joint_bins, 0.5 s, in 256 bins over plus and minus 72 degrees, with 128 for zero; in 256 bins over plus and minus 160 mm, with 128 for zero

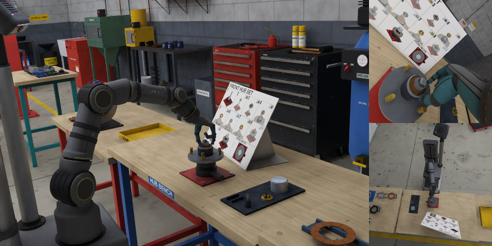R joints -26 21 -12 87 -19 41 39, 577 113 136, 0 0 -100, 98 -21 0, 21, tips 13 16 104, 13 62 105, 5 37 62. Torso joints 449. Base. Camera -144 -1150 639, 43 86 -28, 88 -47 -7

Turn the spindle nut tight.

124 132 130 121 128 131 130 66 128 128 128 128 129 128 128 128 128 128 128 128 128
